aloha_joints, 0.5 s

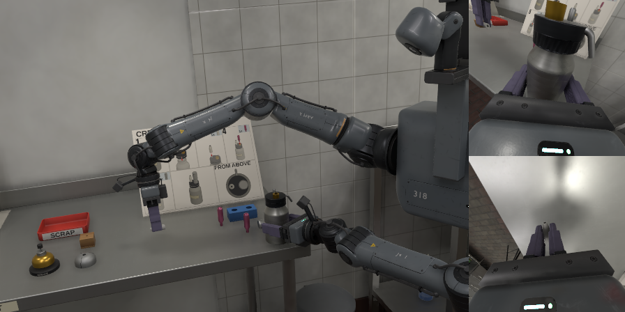R joints -47 136 -7 57 -32 66 -35, 514 -648 915, 6 18 -98, -52 -83 -19, 14. L joints 66 -10 -98 92 0 -15 -113, 272 -406 900, -2 -99 -14, -100 2 0, 70. Torso joints 255. Base. Camera 1165 421 1504, -64 -70 -31, -72 69 -8
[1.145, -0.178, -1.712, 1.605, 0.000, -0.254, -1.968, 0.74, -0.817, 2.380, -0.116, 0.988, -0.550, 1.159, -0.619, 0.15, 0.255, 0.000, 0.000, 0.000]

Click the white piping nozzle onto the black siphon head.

[1.146, -0.180, -1.712, 1.603, 0.000, -0.256, -1.968, 0.64, -0.333, 2.176, -0.331, 1.275, -0.336, 1.365, -1.100, 0.00, 0.255, 0.000, 0.000, 0.000]
